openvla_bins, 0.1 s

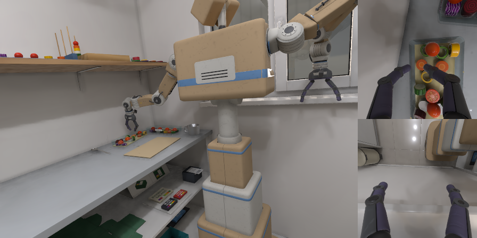R 699 -101 941, 12 98 18, -81 -1 59, 126, tips 0 -74 146, 0 74 147. L -370 82 1511, 2 85 53, 94 17 -31, 26, tips 0 21 146, 0 -21 147. Base. Camera 381, -12 -98 -18

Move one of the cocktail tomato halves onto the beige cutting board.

128 128 128 128 128 128 255 128 128 128 128 128 128 128 125 128 128 128 128 53 128 128 128 128 128 128 128 128 128
